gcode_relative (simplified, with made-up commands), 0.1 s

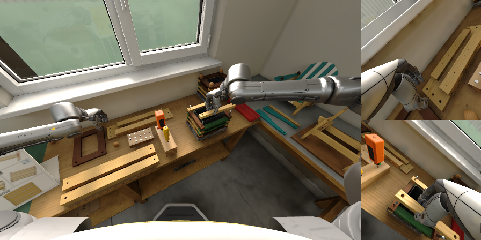R 594 -171 217, -19 -10 -98, 86 46 -21, 19, tips 16 33 134, 24 69 135, 7 68 135, -12 66 132. L 587 460 112, -1 -1 -100, -100 -4 1, 44, tips 14 -21 134, 25 -80 135, 6 -81 136, -11 -82 131. Base. Head 0 49. Camera 134 1 670, 66 0 -75, 0 -100 0

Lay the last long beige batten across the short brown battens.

T1 G91 G1 X-4.9 Y-1.7 Z-3.1 A0.5 B-0.5 C0.6 S4.2
T2 G91 G1 X0.0 Y0.0 Z0.0 A0.0 B0.0 C0.0 S43.5
